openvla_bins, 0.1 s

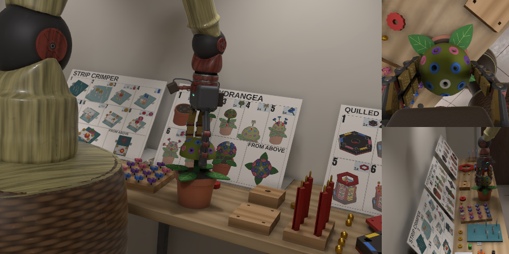R 18 70 1109, -9 98 18, 22 20 -95, 90. Base. Camera 412, 8 -98 -19

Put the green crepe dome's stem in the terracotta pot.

128 128 128 128 128 128 202 128 128 128
